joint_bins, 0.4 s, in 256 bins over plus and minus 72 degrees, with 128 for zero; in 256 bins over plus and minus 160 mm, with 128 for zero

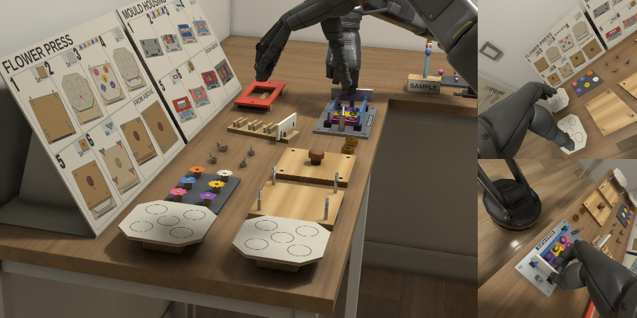R joints 79 54 -52 89 92 -103 -66, 500 -332 861, 7 -35 -94, -15 92 -35, 0, tips 15 38 124, 24 54 125, 7 52 125, -10 43 56, -22 42 51. L joints 121 64 -75 107 83 -92 42, 499 307 1058, 0 0 -100, -100 0 0, 96, tips 15 12 123, 21 -106 124, 4 -106 125, -13 -107 122, -28 -104 102. Torso joints 175. Base. Camera 333 1354 1340, 23 -90 -37, -97 -25 3

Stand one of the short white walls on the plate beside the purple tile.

128 125 126 131 123 127 132 0 128 128 128 128 128 128 128 128 128 128 128 128 128 128 128 128 128 128 128 128 128 128 255 128 128 128 128 128 128 128 128 128 128 128 128 128 128 128 128 128 128 128
